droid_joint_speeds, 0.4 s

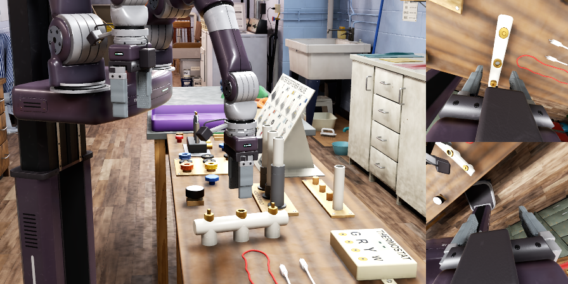R joints 28 -14 22 138 0 34 -28, 234 -284 321, 0 0 -100, 0 -100 0, 94. L joints -42 58 9 81 0 31 76, 409 -123 121, 0 0 -100, 56 -83 0, 61. Torso joints 821. Base. Camera 759 -1335 527, -31 92 -23, 95 32 0

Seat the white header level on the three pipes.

[0.00, 0.00, 0.00, 0.00, 0.00, 0.00, 0.00, 0.00, -0.01, 0.08, 0.01, -0.06, 0.00, -0.01, 0.01, 0.35, 0.000, 0.000, 0.000, 0.000]
